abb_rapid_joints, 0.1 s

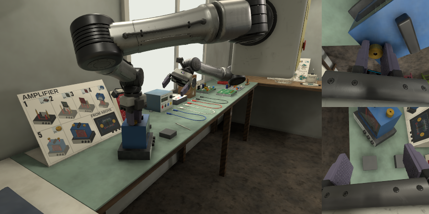R joints 34 39 -55 124 66 -53 143, 404 -30 993, 14 80 -58, 96 4 29, 94. L joints 78 53 -107 117 71 -70 -124, 422 244 909, 0 0 -100, -21 -98 0, 24. Torso joints 405. Base. Camera -113 850 1209, 53 -79 -29, -83 -56 0
T_ROB_R: MoveAbsJ [34.3,39.0,-54.6,124.3,66.4,-53.1,142.8], vmax, fine, tool0;
T_ROB_R: g_MoveTo 94.0;
T_ROB_L: MoveAbsJ [78.4,52.6,-107.4,116.6,70.8,-69.8,-123.8], vmax, fine, tool0;
T_ROB_L: g_MoveTo 24.1;
Set_torso [405.0];
Set_base [0.0,0.0,0.0];

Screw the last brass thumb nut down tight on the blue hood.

T_ROB_R: MoveAbsJ [34.4,39.1,-54.6,124.3,66.4,-53.1,142.7], vmax, fine, tool0;
T_ROB_L: MoveAbsJ [78.5,52.5,-107.4,116.5,70.9,-69.8,-124.2], vmax, fine, tool0;
T_ROB_L: g_MoveTo 40.1;
Set_base [0.0,-0.1,0.0];
